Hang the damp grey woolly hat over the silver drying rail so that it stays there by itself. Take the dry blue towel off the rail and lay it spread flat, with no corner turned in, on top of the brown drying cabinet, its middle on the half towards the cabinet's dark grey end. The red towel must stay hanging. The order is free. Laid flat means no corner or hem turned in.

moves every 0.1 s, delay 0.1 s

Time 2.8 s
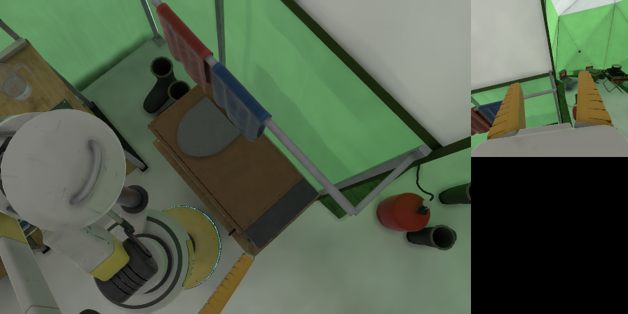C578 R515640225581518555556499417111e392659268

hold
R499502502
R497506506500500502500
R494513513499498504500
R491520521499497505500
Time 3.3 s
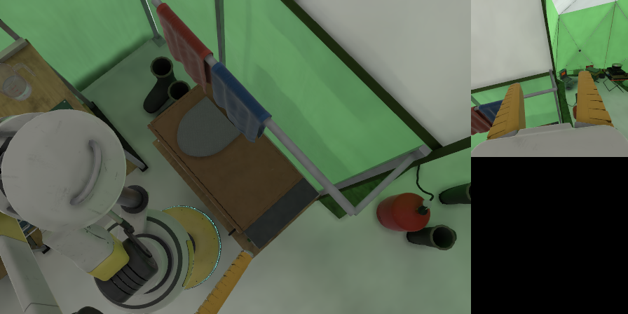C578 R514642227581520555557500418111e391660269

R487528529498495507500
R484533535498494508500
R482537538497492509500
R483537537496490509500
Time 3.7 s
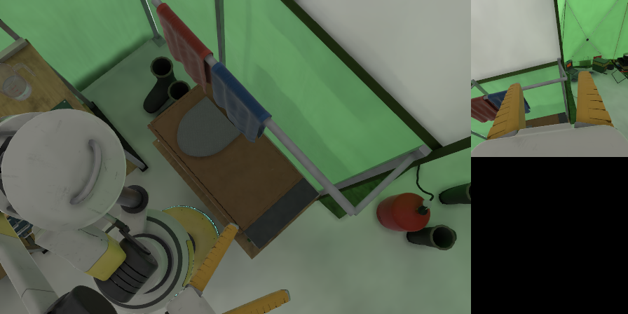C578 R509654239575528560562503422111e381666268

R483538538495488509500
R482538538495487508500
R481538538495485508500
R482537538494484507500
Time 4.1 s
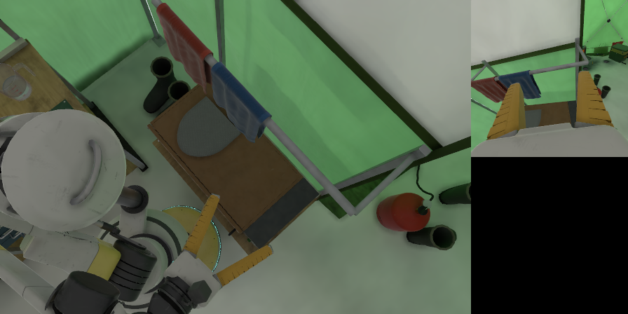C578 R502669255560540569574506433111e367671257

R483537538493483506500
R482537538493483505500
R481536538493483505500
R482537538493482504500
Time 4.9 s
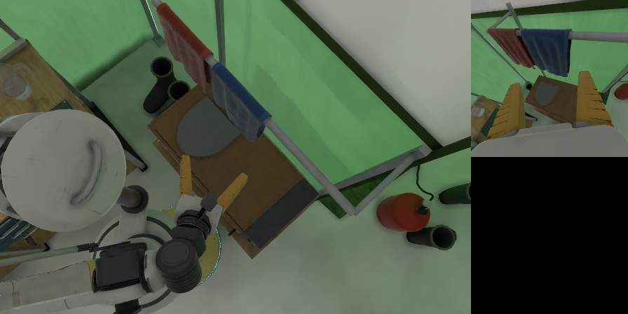C578 R487700287519560578596506472111e365667212

R483536537493485499500
R483537537494486498500
R484534534494487498500
R486529531495489498500
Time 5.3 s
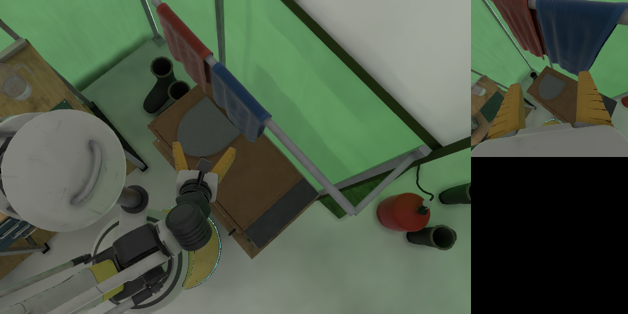C578 R480716302504567574600503492111e381659197

R490522524496492498500
R494514515498495499500
R496508508499497499500
R499503503
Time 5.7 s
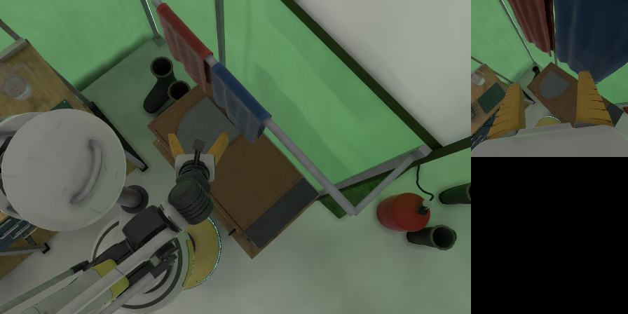C578 R476724310498570571600500502111e394652195

hold
hold
hold
R500501500
R500504500e500504500
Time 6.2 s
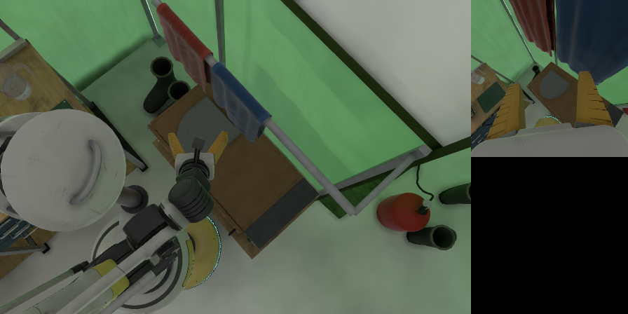C578 R476724311498571571600500503111e395651195

R500508500e500509500
R500513500e500514499
R500517500e500518500
R500520500e500521500
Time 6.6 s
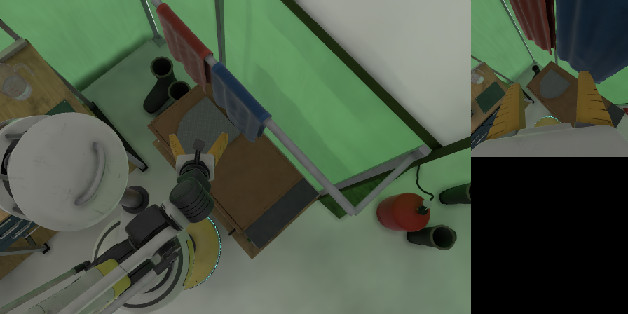C578 R476729311498571571600500503111e395654195

R500523500e501521500
R500528500e502520501
R500525500e501521501
R500523500e500522500
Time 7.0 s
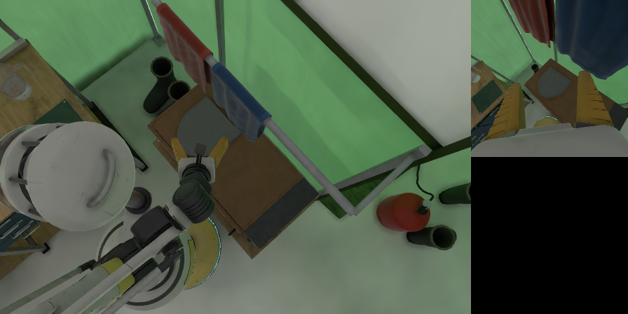C578 R476739311498571571600500503111e396663196

R500522500e500523500
R500522500e500523500
R500522500e500523499
R500523500e500522500
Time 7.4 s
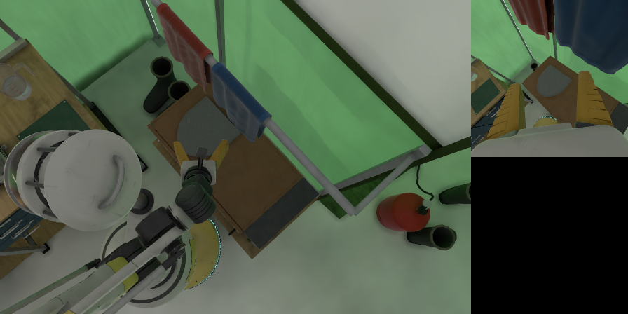C578 R476748311498571571600500503111e396672196

R500521500e500522500
R500522500e500523500
R500523500e500522500
R500523500e500522500
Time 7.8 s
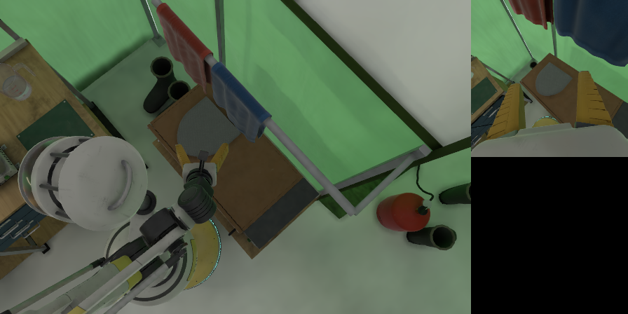C578 R476757311498571571600500503111e396681196

R500521500e500522499
R500521500e500522500
R500521500e500522500
R500523500e500523500
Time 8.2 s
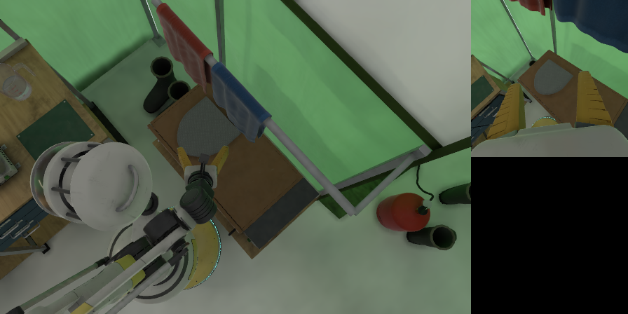C578 R476766311498571571600500503111e396690196

R500522500e499523499
R500522500e500522500
R500522500e500522500
R500523500e500523500
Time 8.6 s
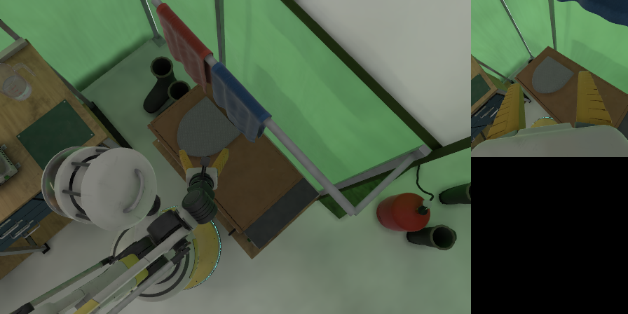C578 R476775311498571571600500503111e396699196

R500522500e499523499
R500522500e500523500
R500522500e500522500
R500522500e500522500
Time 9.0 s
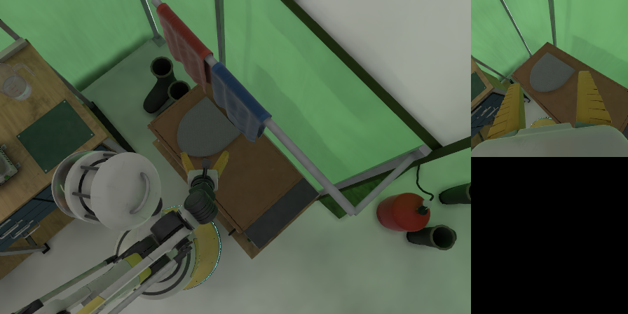C578 R476785311498571571600500503111e396709196

R500522500e500522500
R500523500e500523500
R500521500e499523499
R500520499e499524499
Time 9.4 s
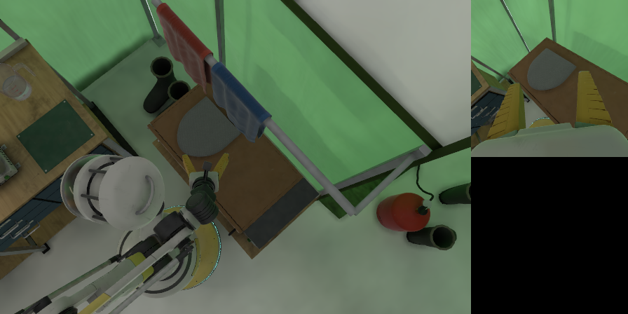C578 R476794311498571571600500503111e396718196

R500517500e498524498
R500512500e499517499
R500507500e500510499
R500503500
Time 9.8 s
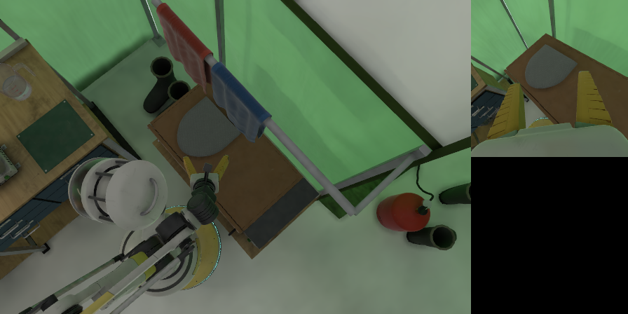C578 R476800311498571571600500503111e395727195

hold
hold
R499505503
R498509508
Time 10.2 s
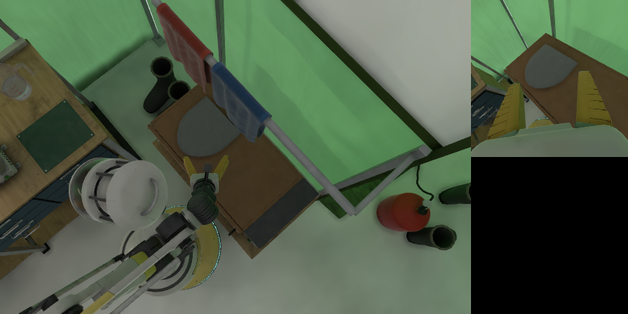C578 R476800311498571571600500503111e395728195

R497517516499500500500
R496524522
R494531529
R493534532
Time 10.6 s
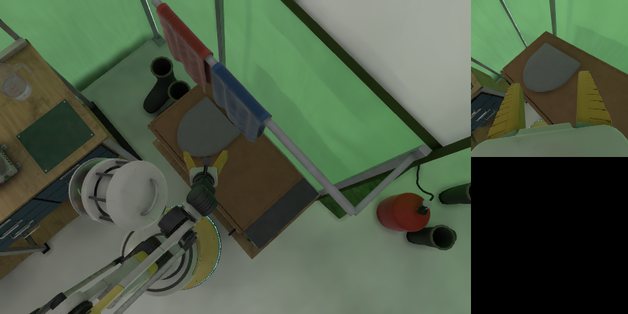C578 R474808318498571570600500503111e403724198

R494535531
R495534527
R496532521500500501500
R498530516
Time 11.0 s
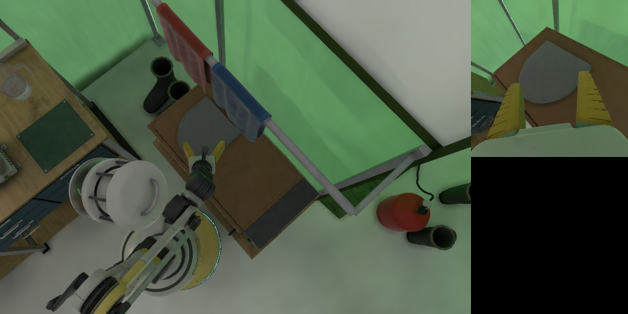C578 R472823330498571571600500503111e420717211

R499526510
R499521506
R499514502
R500509501
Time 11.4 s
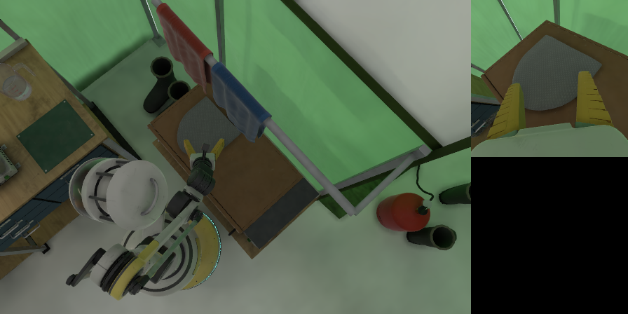C578 R471833334498571571600500503111e431716226

hold
hold
hold
hold
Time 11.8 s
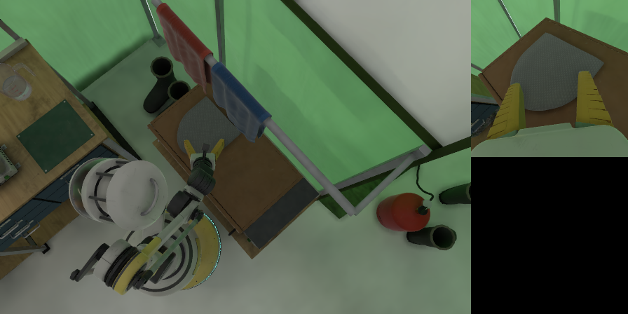C578 R471834334498571571600500503111e433716229

R500503500
R500505500
R500506501
R500506500
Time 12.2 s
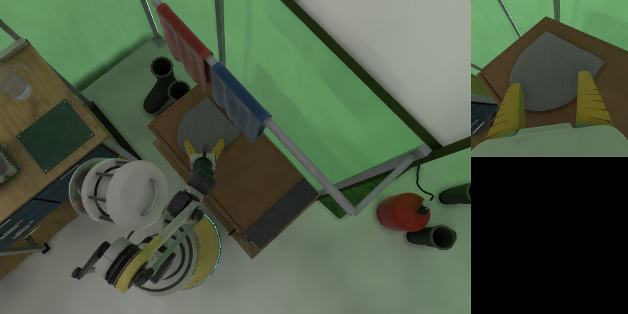C578 R471836335498571571600500503111e433716230

R500506500
R500506500
R500506500
R500506500
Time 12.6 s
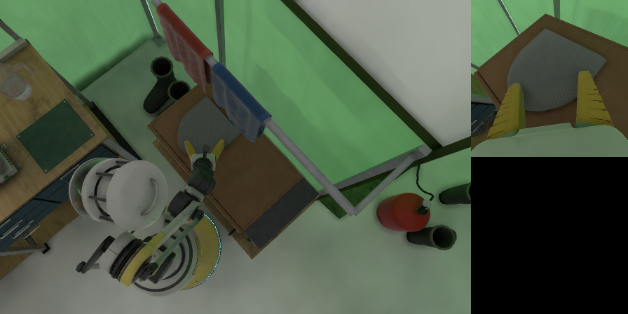C578 R471838335498571571600500503111e436716233

R500506500
R500506500
R500506499
R500506500
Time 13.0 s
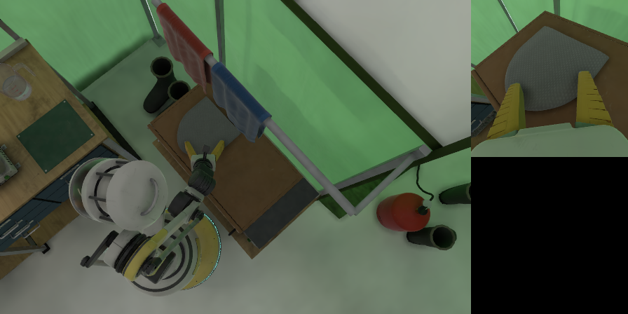C578 R471840334498571571600500503111e438717236

R500506500
R500500500
hold
hold
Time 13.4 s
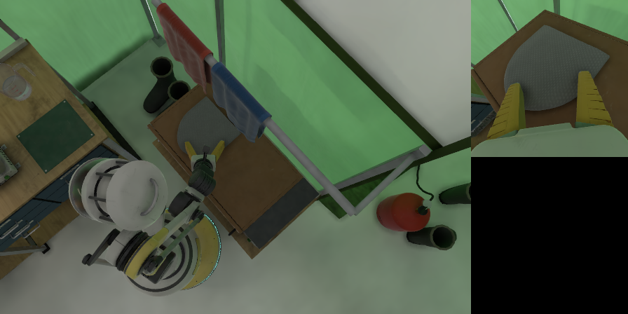C578 R471841334498571570600501503111e438717237

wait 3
R500501500500500500490
R500501500500500500490
R500501500500500499490
R500502500
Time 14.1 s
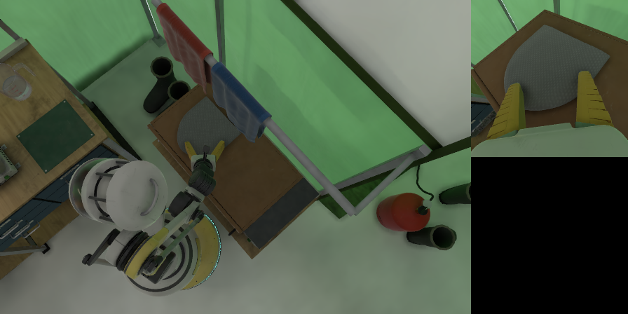C578 R471841334498571571600501503111e438717237

R500502500500500500490
R501503501500500500490
R501502501500500500490
R500503501500500500490
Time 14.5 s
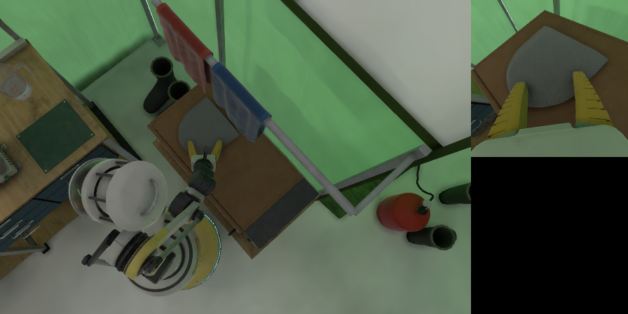C578 R471841334498571571600501503093e438717237

R500503501500500499490
R500503501500500499490
R500502501500500500490
R501503501499500500490
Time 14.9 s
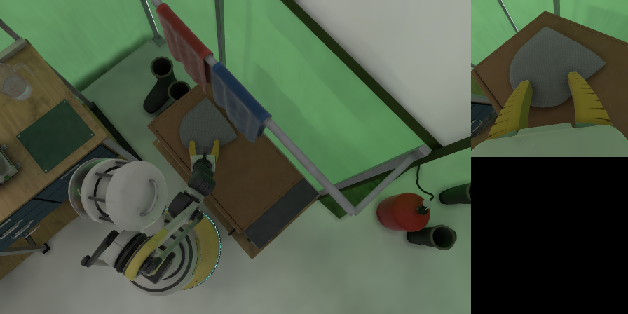C578 R471840334498570571600500502075e438717237

R500502501499500499490
R500502501500500499490
R500503501500500500490
R501502501500500500490
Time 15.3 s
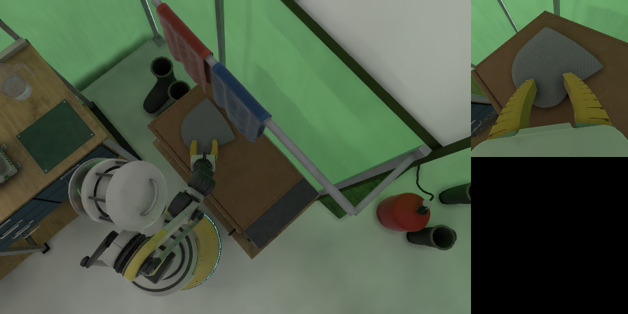C578 R471840334498571571600500502057e438717236

R500502501500500499490
R500502501500500499490
R500502501500500500490
R501502501500500500490
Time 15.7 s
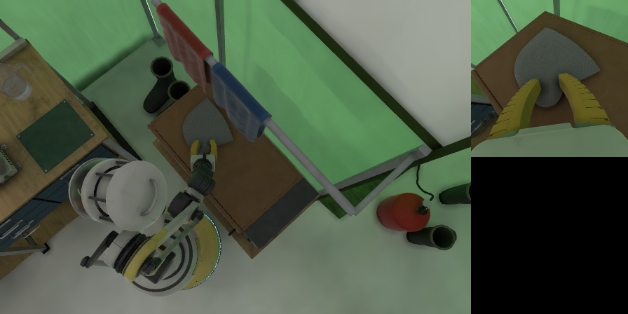C578 R471840334498571571600500502039e438717236

R501502500500500500490
R501502500499500499490
R500502500499500499490
R500502501500500500490
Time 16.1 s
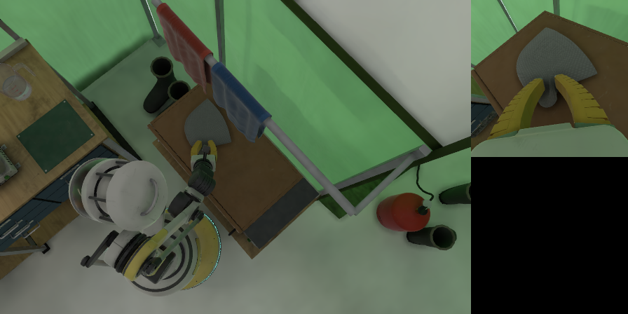C578 R471840334498571571600500502022e438717236

R500502501500500500490
R501502501500500500493
R500501500500500500493
hold
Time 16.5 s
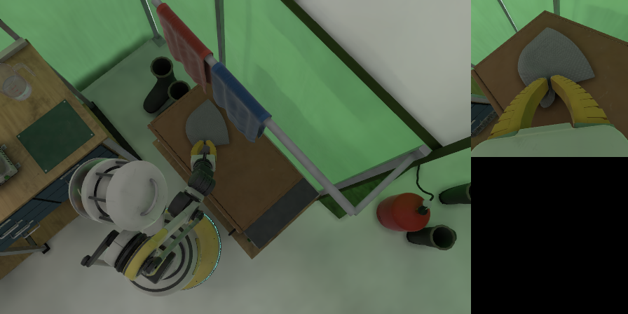C578 R471841335498571571600500502004e438717237

R500502500
hold
hold
hold
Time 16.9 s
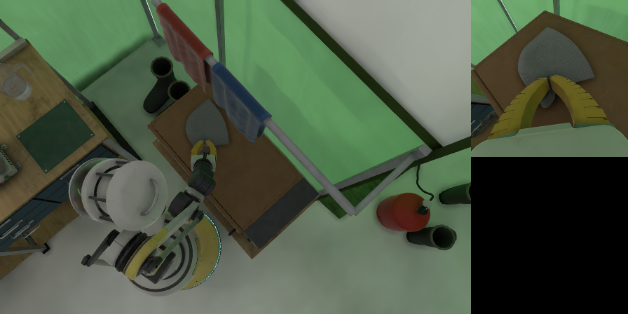C578 R471841334498571571600501502004e438717237

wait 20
R500498500
R500494500
R500486501
R500478500
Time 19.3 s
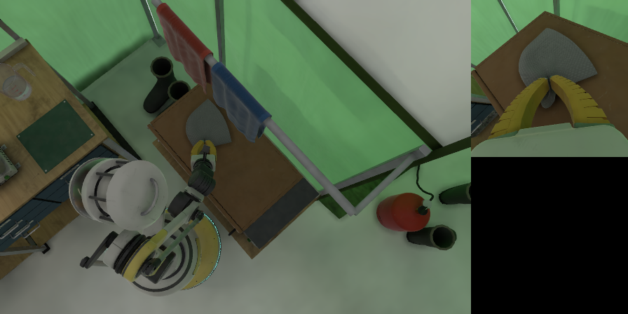C578 R471839334498571571600501502004e437716235

R501469498
R503464495501501500500
R506461489501503500500
R509460482502504500500
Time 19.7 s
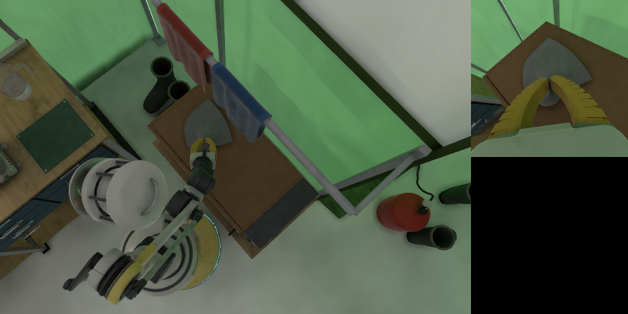C578 R472828334498571570600501502004e428716221

R514457474503505499500
R518457469503507499500
R520456466503509499500
R519456465504509500500
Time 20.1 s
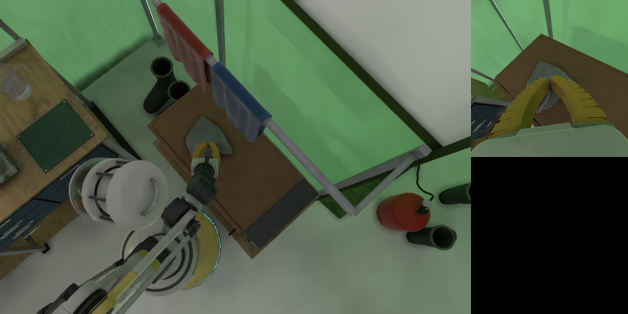C578 R477811324503570571600500495004e411721202

R520456465504510499500
R521456465504510499500
R521454465503511499500
R521453466503511499500
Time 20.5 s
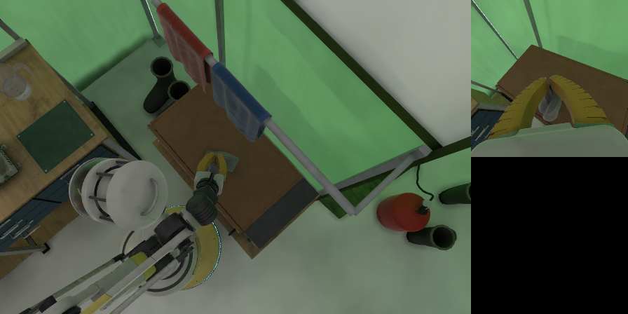C578 R485793310513567573598500483004e391730194

R519453469503511498500
R519451471504511498500
R519449472504510499495
R519450474503510499500
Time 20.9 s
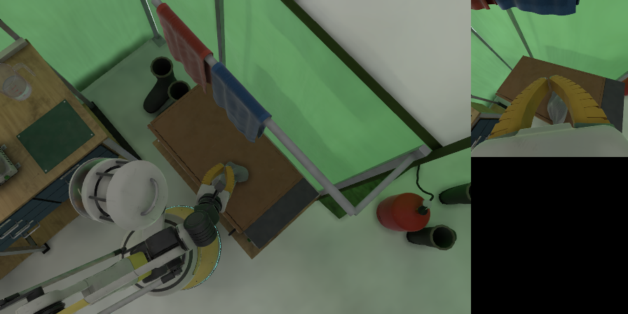C578 R493773296525564573595500468003e378736198

R513467484502507499500
R505487494
hold
hold
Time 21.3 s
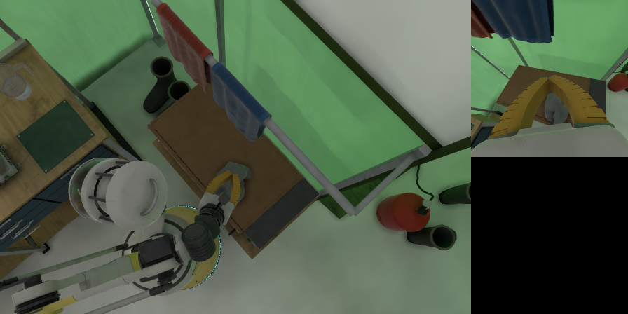C578 R498759289532561572592500460000e375737205

hold
hold
hold
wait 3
R500506500499500501540
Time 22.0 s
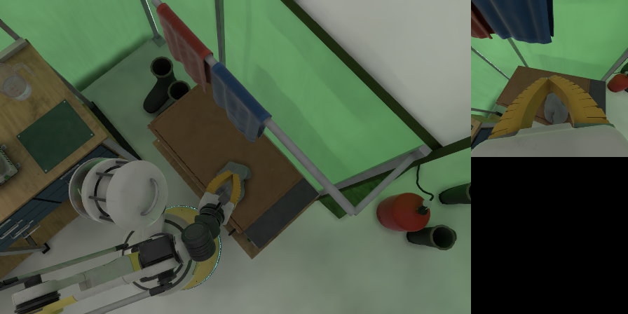C578 R498759290532561572591500459000e374737205

R499514501498501501540
R498525502498502502540
R497536503497503503540
R497547503496504503540
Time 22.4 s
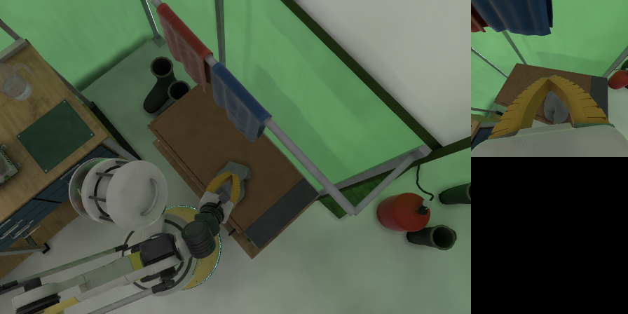C578 R498767290532563571591501458000e375737203

R497554504495505503540
R497555503496505502540
R497557503496505502540
R497556503496505501540
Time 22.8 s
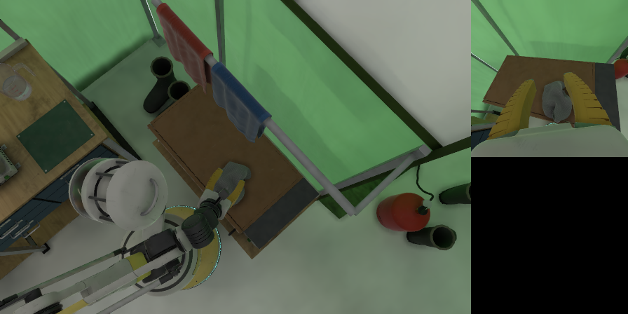C578 R497789292534568565588502452074e377738196

R497554504497505500525
R498551504498504500500
R498547503498504500500
R500541503
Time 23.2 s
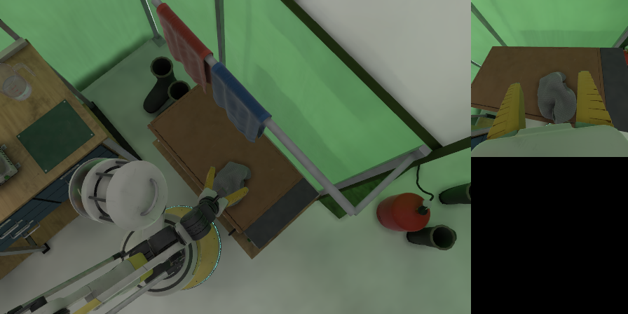C578 R496811293538570561584500446111e384735192

R501536503
R502529503
R501522503499500501500
R501516502
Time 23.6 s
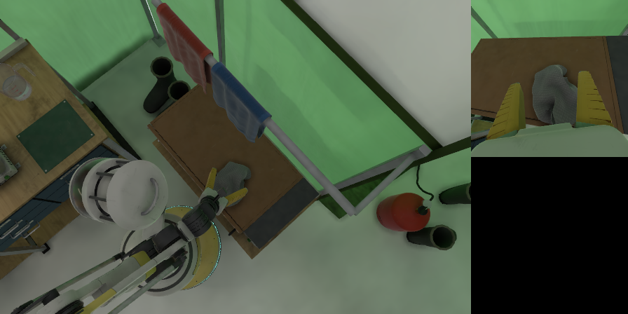C578 R496825295539570560583500445110e395727198

R501510501
R501505500
hold
hold
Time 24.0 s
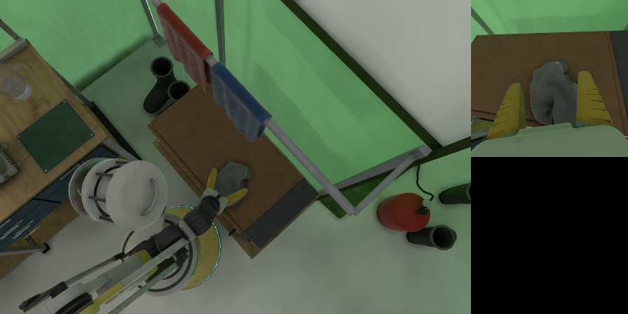C578 R496829295539570559583500445110e402723203

hold
R500503500500500500483
R501507501
R502512502
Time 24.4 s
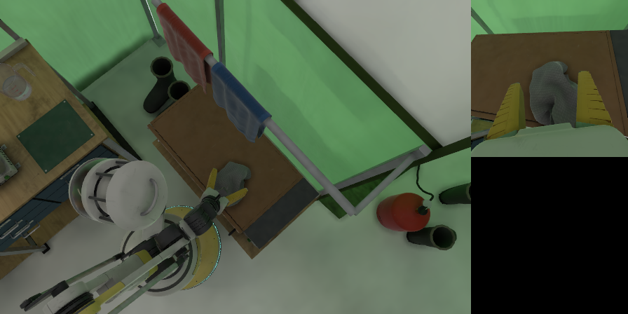C578 R496829295539571559583500445110e403722204

R502515502
R501513502
R501509501
R500505500
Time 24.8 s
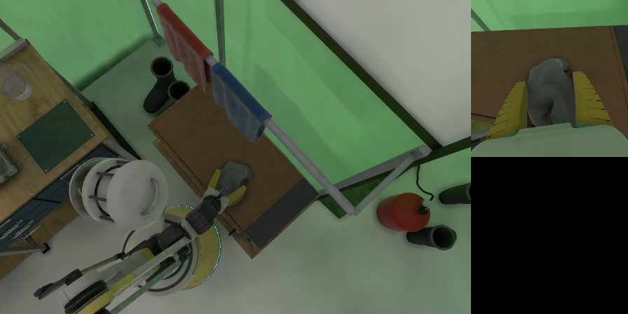C578 R497835296539570559583500445094e412719211

hold
hold
hold
hold
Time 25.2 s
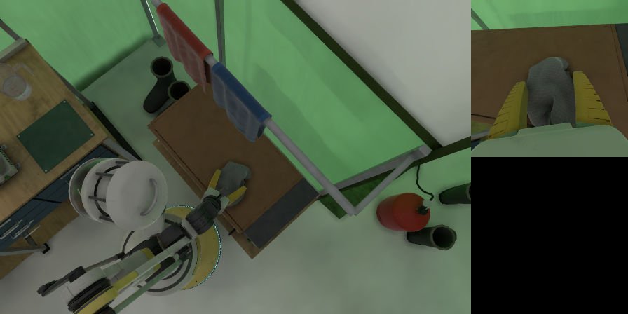C578 R497836296539571559583500445094e414718212

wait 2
R500502500
R500505500
R501506500
R501506500
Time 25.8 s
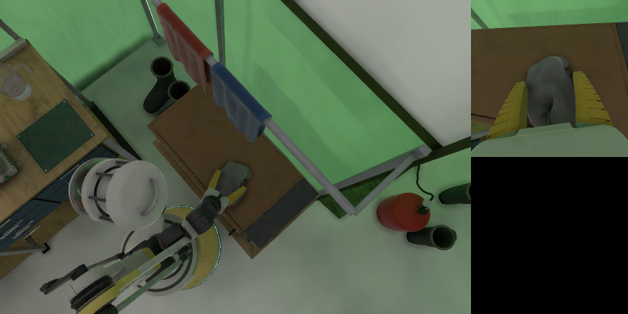C578 R497837296539570559583500445094e416718214

R500506500
R500506500
R500506500
R500506500
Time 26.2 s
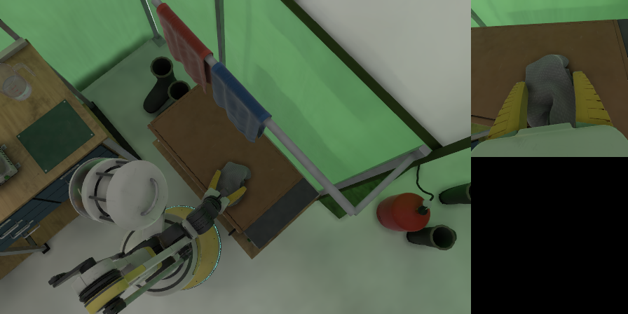C578 R497839296539570559583500445094e421716218

R500507500
R500500500500500500500
hold
hold
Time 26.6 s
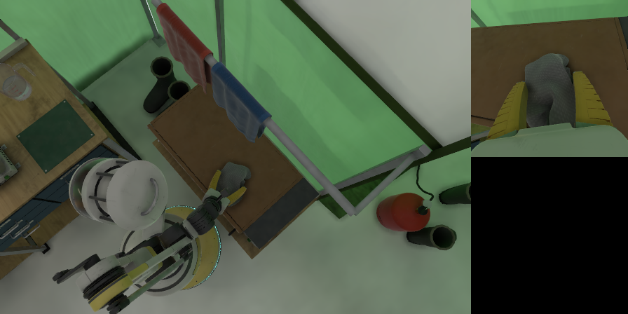C578 R497840296539570560583502445093e423716219

hold
hold
hold
hold
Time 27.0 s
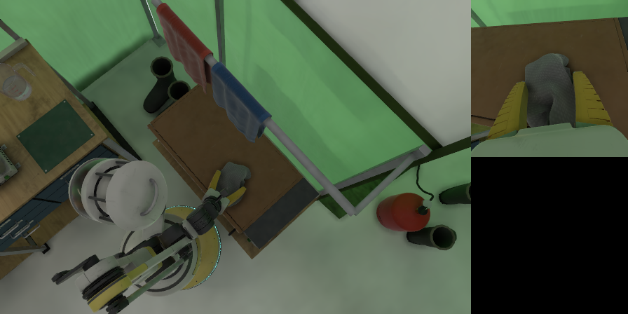C578 R497840296539570560583501445094e423716219

R500501500499500499490
R500501500499500499490
R500501500499500500490
hold
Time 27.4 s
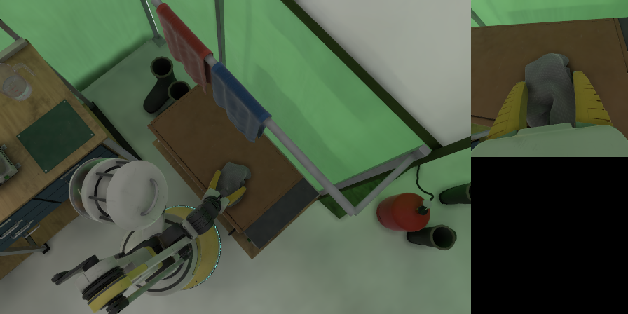C578 R497840296539570559583501445088e422716219

R501502500499500499490
R501502500499500499490
R501502500499500499490
hold
